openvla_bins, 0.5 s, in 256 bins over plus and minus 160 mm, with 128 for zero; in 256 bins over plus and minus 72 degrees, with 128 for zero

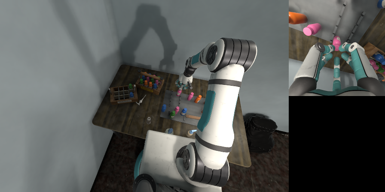R 307 -78 961, 0 52 85, -68 -63 38, 27, tips 0 -22 147, 21 -6 146, 13 18 146, -13 17 146, -21 -6 146. Base. Camera 923, 0 -52 -86

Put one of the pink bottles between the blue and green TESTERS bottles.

128 141 151 129 128 128 48 128 127 127 128 128 128 128 129 128 127 129 128 127 127 128 128 128 128
